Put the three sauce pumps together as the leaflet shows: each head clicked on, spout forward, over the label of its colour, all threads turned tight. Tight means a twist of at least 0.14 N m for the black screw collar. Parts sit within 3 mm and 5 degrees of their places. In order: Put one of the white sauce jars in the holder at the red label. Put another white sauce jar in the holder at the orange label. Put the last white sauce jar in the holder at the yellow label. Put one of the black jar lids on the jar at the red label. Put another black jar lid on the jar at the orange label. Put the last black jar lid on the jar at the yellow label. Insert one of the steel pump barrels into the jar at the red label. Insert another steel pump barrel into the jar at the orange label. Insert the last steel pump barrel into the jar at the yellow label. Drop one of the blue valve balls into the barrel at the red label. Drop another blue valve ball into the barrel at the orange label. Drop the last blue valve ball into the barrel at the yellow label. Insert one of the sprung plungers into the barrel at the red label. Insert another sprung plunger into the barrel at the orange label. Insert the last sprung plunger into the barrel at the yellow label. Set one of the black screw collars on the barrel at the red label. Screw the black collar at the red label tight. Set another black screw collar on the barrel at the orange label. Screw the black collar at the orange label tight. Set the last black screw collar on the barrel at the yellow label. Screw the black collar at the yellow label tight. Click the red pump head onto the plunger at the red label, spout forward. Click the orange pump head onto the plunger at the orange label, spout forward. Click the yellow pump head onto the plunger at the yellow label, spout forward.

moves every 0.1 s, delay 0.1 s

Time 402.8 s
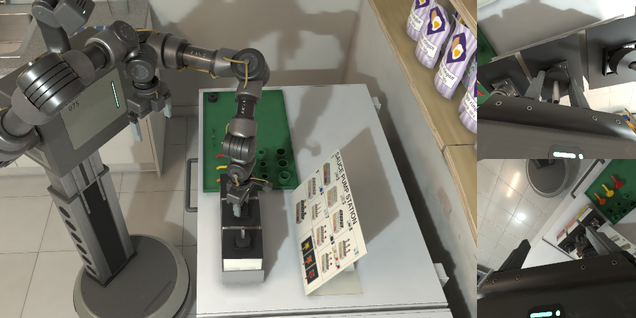C548 R440728482500600500558500581110e407648429 L501815475500600500455500411045e509710525

L500500500500558499500e499495498
L500500500500558499500e500501500
L500500500500558500500
L500500500500554500500e500502500
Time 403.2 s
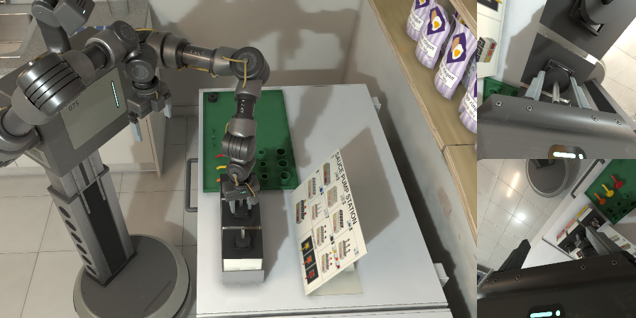C548 R440728482500600500558500581110e407647429 L501815475500600499401500483045e509708524

L500500500500540500500
L500500500500525500500
L500500500500517500500
L500500500500514499500
